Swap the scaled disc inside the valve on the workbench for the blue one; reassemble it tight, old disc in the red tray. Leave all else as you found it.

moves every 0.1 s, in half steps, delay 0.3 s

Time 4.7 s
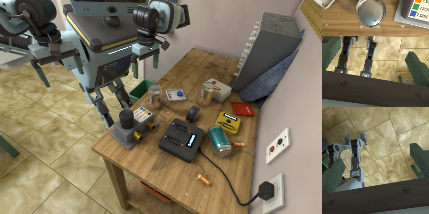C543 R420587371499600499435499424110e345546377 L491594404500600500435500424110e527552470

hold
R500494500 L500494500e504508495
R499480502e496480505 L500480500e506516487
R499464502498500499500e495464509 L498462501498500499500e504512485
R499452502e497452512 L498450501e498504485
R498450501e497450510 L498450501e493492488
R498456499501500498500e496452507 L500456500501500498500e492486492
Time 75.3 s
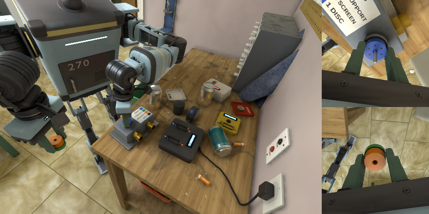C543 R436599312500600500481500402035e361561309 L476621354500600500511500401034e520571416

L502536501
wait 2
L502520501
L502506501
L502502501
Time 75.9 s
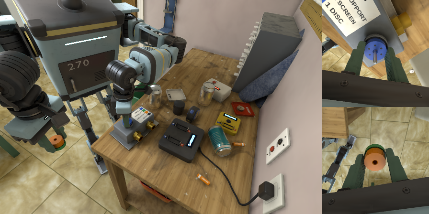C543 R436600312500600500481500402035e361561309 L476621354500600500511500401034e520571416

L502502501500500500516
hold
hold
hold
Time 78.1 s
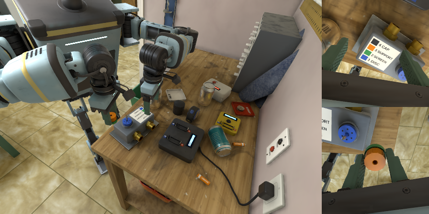C543 R466606344500600500481500402035e394560314 L502613371500600500463500407088e535568437

R516504519 L580524554501544498500
R506502509 L573522549500540500500
L564520545500536500500e508502557
L546514532500526500500e504498539
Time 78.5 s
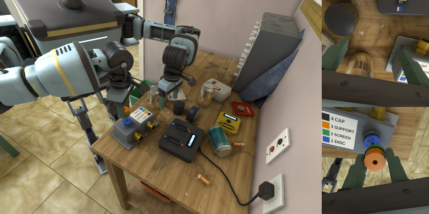C543 R475608353500600500481500402035e405561319 L520618384500600500433500425088e541571455

L527508517500516500500e502498521
L511506508
L503502502501502498500
hold
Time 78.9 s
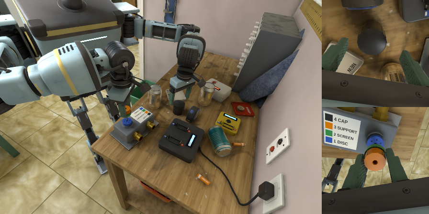C543 R475608354500600500481500402035e406561320 L532622392500600500418500443088e543572467

R500500500
R500502500 L500502500500500500480
R502508501 L498514499
R502512501 L498530499
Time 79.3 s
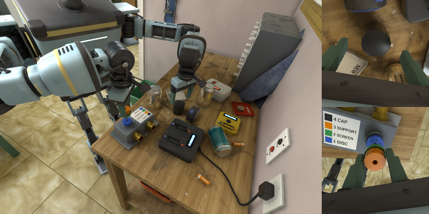C543 R475608354500600500481500402035e406561320 L533622393500600500417500445088e543572468

R501516498 L500550497
R501518498 L500564500
R500520500 L500556500
R500522500 L500538500
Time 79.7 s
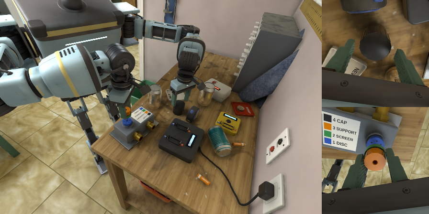C543 R475610354500600500481500402035e407562320 L533627392501600500417500445068e543574468

R500526500 L500520500
R501526498 L500508500500500500460
R501520498 L501502498500500500460
R501514498500500500515 L500502500500500500460
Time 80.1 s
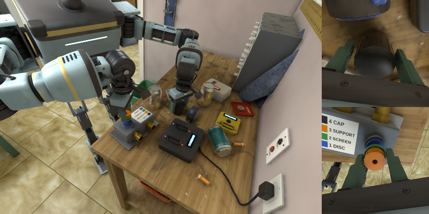C543 R475615354500600500481500402035e406564319 L533638393500600500417500445068e543579468

L500500500499500502460
R500502500 L500500500500500500490
L500502500500500500490
L500502500500500500490
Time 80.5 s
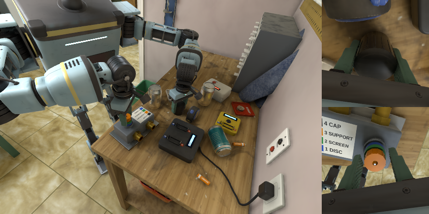C543 R475619353500600500481500402050e406567319 L533638392500600500417500445053e543579468

hold
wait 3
R500488500 L500488500
R500474500 L497474498500498500500
R497458498e497470500 L485458490500488500500
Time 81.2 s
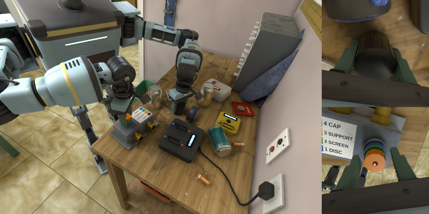C543 R475619354500600500481500402050e406567319 L533638392500600500417500445053e543579468

R491450491500500500530 L468448480500478500500
R472452470 L447446465500464500500e495476455
R451462448 L430452453502452501500e491478437
R438472432 L423458446500446500500e486484426
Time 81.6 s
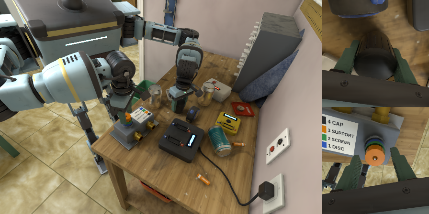C543 R475613353500600500481500402050e406564319 L531633392500600500419500442053e543577467

R431484424 L420462446500444500500e483486424
R429486423 L420462446500442500500e476484422
R431486424 L420462446500442500500e471482423
R429488423 L420462446500442500500e465480424
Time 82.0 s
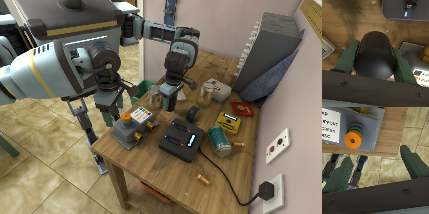C543 R464604341500600500481500402080e390560313 L515621380500600500447500415053e540572450

R428490425 L420464446500442500500e461480424
R435490429 L420462446500442500500e457478426
R443490438 L422464447500444500500e452476429
R458490456 L427466451498448499500
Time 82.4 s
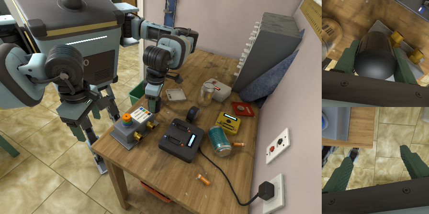C543 R450602326500600500481500402080e376559310 L500614370500600500483500401053e535569437

R475496473 L437470458498454499500
R489500488 L456480469499466502500
L474486482499480502500
R502500501 L489494492500490500500
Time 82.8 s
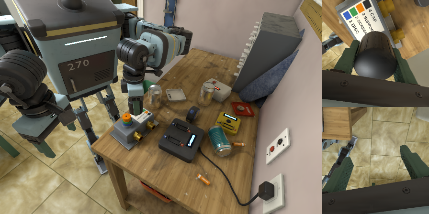C543 R437599313500600500481500402080e362560309 L483606358500600501525500403053e524564421

hold
L500500500
hold
L502502501
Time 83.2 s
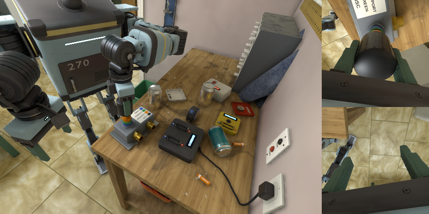C543 R436599311500600500481500402080e361560309 L476602354500600500542500409053e518562416

L503512500
L503524500
L503538500
L501550498
L500550500
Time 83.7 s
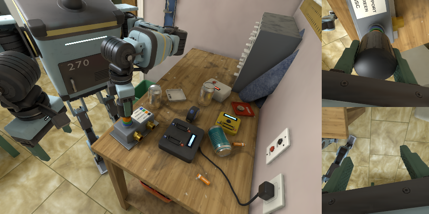C543 R436599312500600500481500402080e361560309 L476605354500600500542500409053e519563416

L500542500
L499530502
L500522500
L500516500
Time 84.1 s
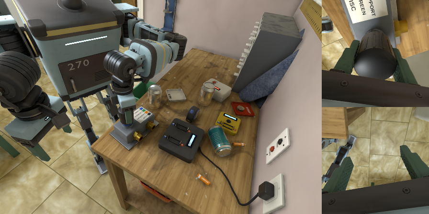C543 R436600311500600500481500402080e361560309 L476614354500600500542500409053e519568416

L500514500
hold
hold
hold
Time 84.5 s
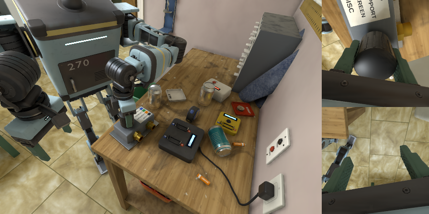C543 R436599312500600500481500402080e361560309 L476619354500600500542500409053e519571416

hold
L500506500500546500500e500494500
L500506500500594500500
L500506500500610500500
L500506500500610500500
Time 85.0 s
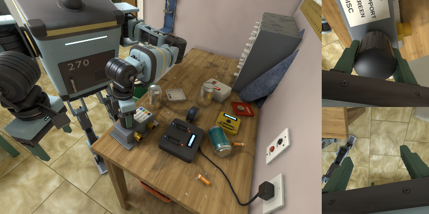C543 R436600312500600500481500402080e361560309 L476619354500600500542500409053e520571416

L500504500500610500500e500496500
L500504500500612500500
L502504501500612500500
L502504501500612500500
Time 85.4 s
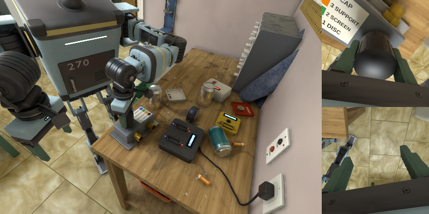C543 R436600312500600500481500402080e361560309 L476619353500600500468500405053e519571416

L502504501500612500500e502496501
L502504501500610500500
L502504501500610500500
L502504501500612500500
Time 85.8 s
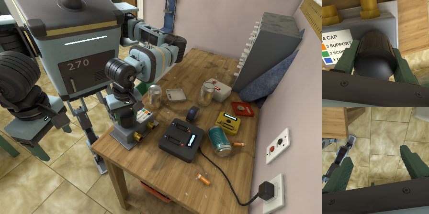C543 R436600311500600500481500402080e361560309 L476619353500600500408500460053e519570416

L502504501500612500500e502496501
L502502501500612500500
L502502501502610501500
L502502501502610501500
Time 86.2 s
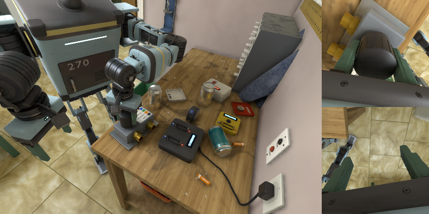C543 R436599312500600500481500402080e361560309 L476619353500600500414500551053e520569416

L502502501500612500500e502496501
L502502501500610500500
L502502501502610501500
L503502500500610500500
